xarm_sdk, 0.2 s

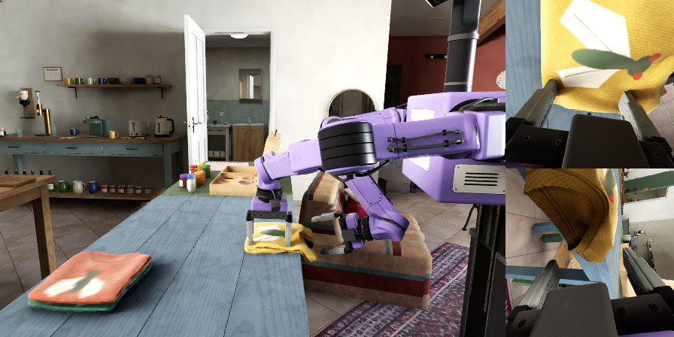R 385 -47 803, 92 -26 -31, 30 -8 95, 94. L 528 77 823, 0 -1 -100, -99 -11 0, 94. Base. Camera 401 956 1197, 19 -96 -19, -98 -20 0
right.set_servo_cartesian([384.7, -47.3, 803.1, 108.1, 0.2, 74.5])
right.set_gripper_position(850)
left.set_servo_cartesian([528.3, 77.4, 822.8, -179.9, -0.4, -83.9])
left.set_gripper_position(848)
base.move(0.0, 0.0, 0.0)

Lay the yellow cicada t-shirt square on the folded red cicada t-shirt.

right.set_servo_cartesian([389.2, -49.3, 801.7, 108.2, 0.3, 74.4])
left.set_servo_cartesian([527.7, 77.8, 820.9, -180.2, -0.4, -83.9])
left.set_gripper_position(847)
base.move(-0.1, 0.0, 0.0)
